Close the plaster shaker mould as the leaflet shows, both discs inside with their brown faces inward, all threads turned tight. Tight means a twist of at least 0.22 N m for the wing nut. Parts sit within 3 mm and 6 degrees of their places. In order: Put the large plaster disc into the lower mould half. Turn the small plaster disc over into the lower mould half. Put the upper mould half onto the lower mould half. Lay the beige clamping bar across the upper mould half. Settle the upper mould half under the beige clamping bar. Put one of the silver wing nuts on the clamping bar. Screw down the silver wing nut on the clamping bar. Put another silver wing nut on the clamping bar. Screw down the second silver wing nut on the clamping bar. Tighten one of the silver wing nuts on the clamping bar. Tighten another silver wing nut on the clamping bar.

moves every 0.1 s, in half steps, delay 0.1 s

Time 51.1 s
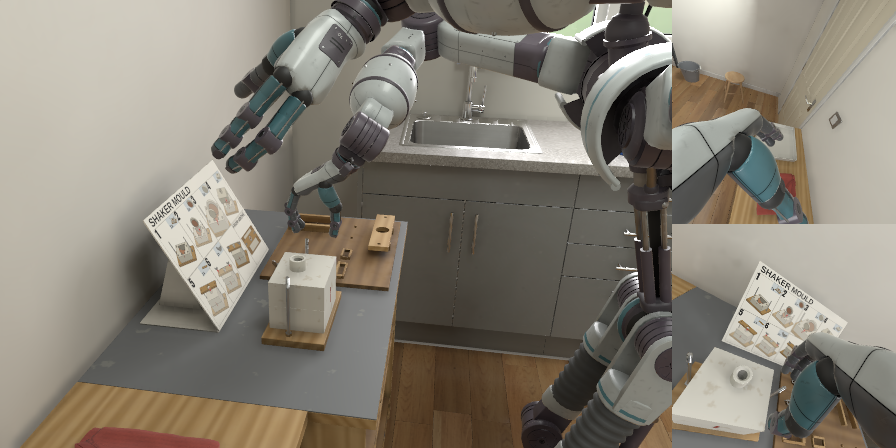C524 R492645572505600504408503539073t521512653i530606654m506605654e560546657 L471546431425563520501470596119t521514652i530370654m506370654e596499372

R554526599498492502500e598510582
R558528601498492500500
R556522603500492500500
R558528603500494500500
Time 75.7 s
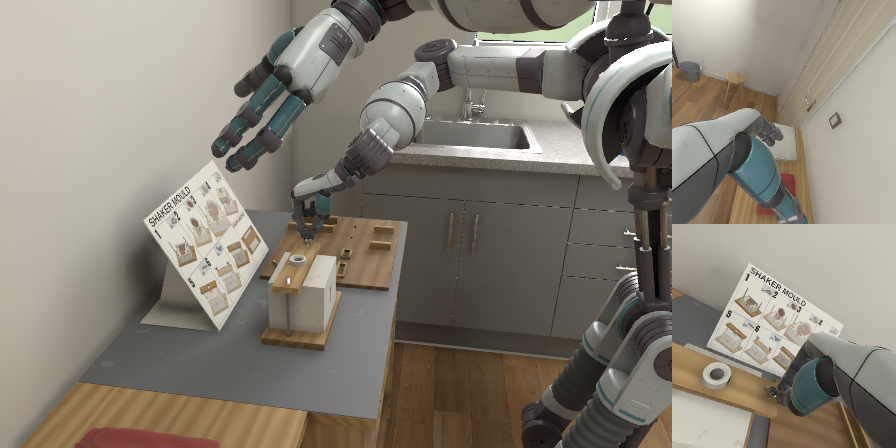C524 R485653580490599504407489535000t521550652i525567654m509556579e570569667 L471546431425563520501471596119t521514652i530370654m506370654e596498372

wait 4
Rt508526489i505475488
Rt502508497i501492497
Rt500499500i500501500
hold
hold
Rt501500500i500500499
Rt501497500i500503500
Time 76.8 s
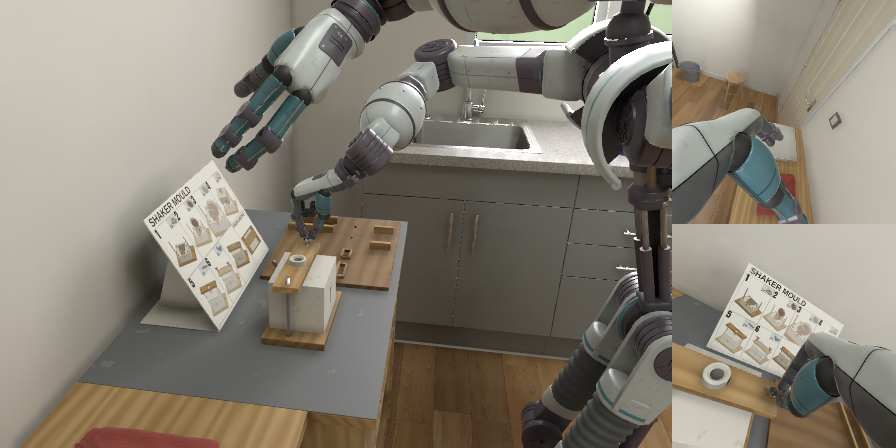C524 R485653580490599504407489535000t520548653i525569655m509556579e570569667 L471546430425563520501471596119t521514652i530370654m506370654e596498372

Rt501492500i499508500m500500502
Rt501487500i498512500m500501505
Rt500488500i498512500m500499506
Rt500489500i498511500m500498509
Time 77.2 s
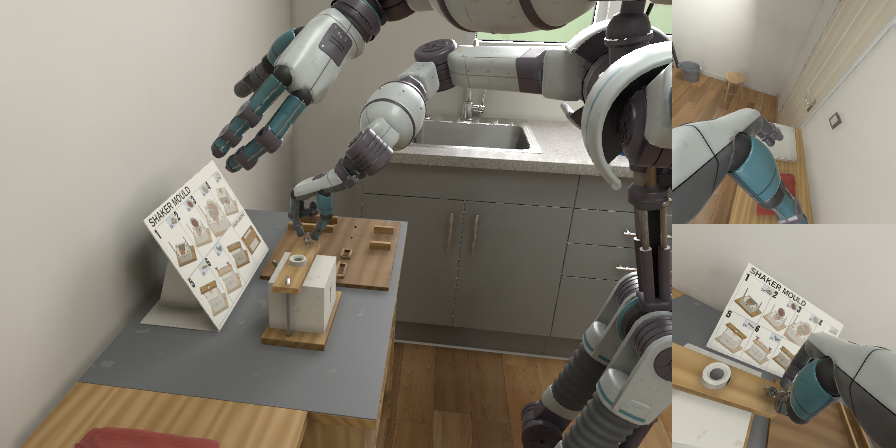C524 R485653580490599504407489535010t521537653i523579654m509556583e570569667 L471546431425563520501471596119t521514652i530370654m506370654e596498372

Rt500492500i499508500m500499507
Rm500500506
hold
R502500500500500498500
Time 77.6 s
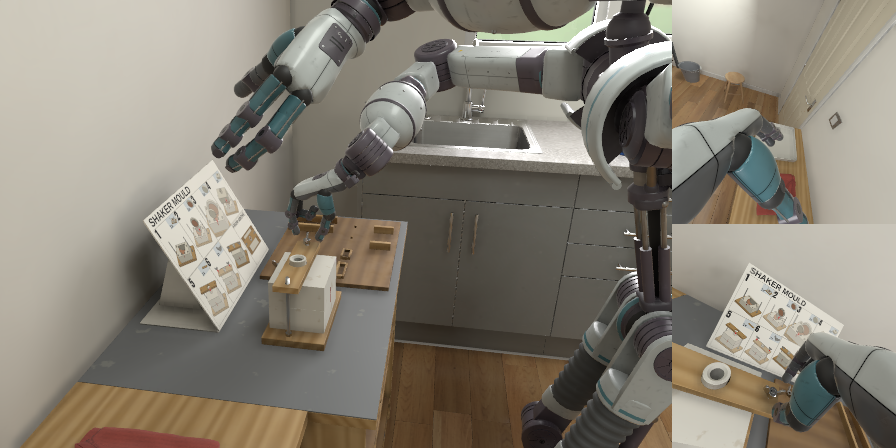C524 R485653580490599504407489535023t521528653i522588654m509554591e570569667 L471546431425563520501471596119t521514652i530370654m506370654e596498372

R508500495498500494500
R515498489495500488500
R515498489495500486500m500500501
R515498491497500488500
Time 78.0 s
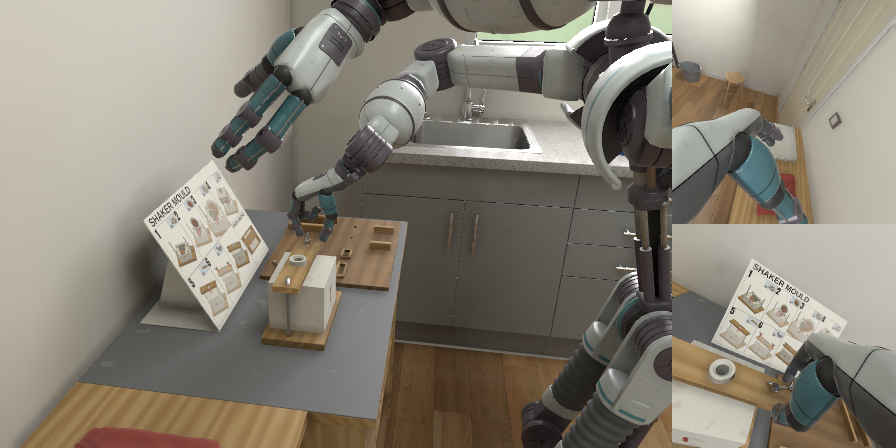C524 R488653579496600502406496535024t521528653i522589655m509554592e570568667 L471546431425563520501471596119t521514652i530370654m506370654e596498372

R520500500
R526500506498500498500
R532502503i500498500
R535502491
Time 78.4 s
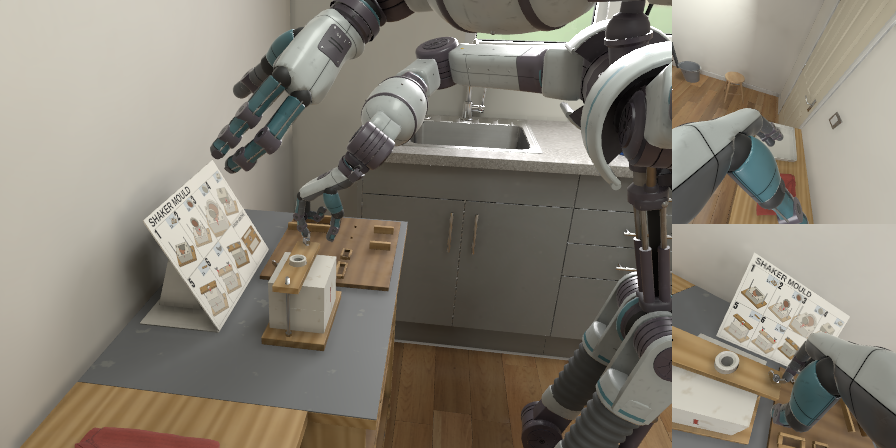C524 R492652579500600500406500535025t521528653i522591655m509554593e571567668 L470546430425563520501471596119t521514652i530370654m506370654e596498372

R530502476i500496500
R517500465
R499500460i500495500
R485500461
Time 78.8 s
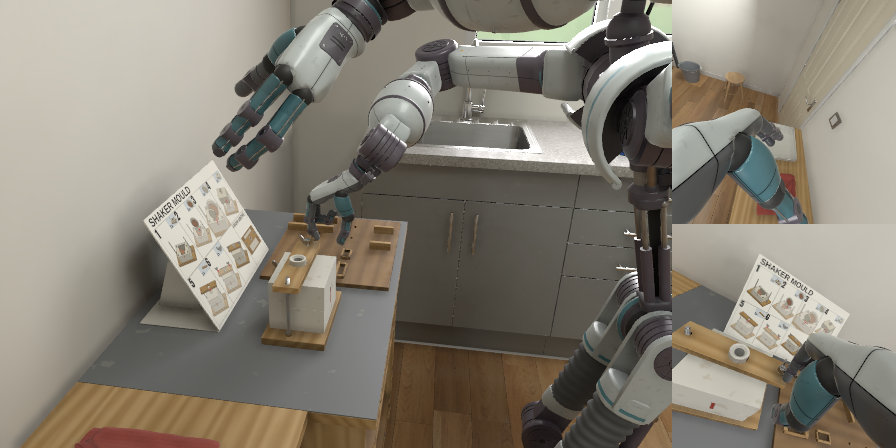C524 R498653574500600500406500535024t521528653i522589655m509554593e571569668 L471546431425563520501471596119t521514652i530370654m506370654e596498373

R472500470i500497499
R463500483
R462500499
R465500515i499503500
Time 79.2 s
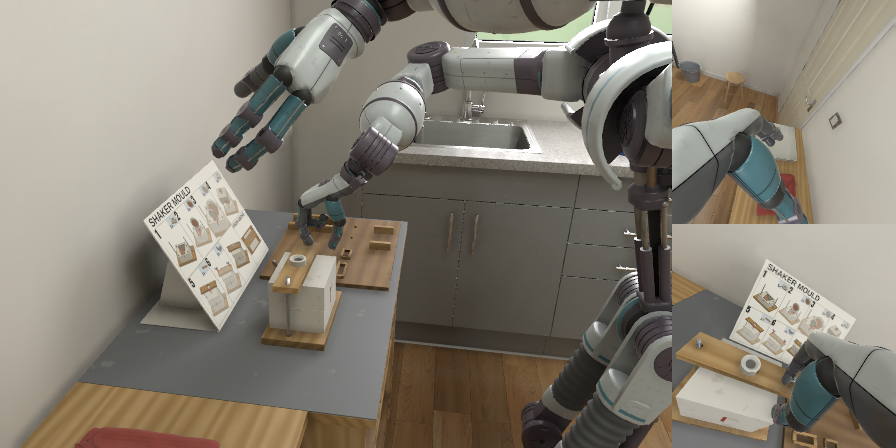C524 R492653568500600500406500535021t521528653i523584654m509554593e565569662 L471546430425563520500471596119t521514652i530370654m506370654e596498373

R474500530i499504501
R485502537i499506501
R499502540i499506501e524490522
R515500537i499505501
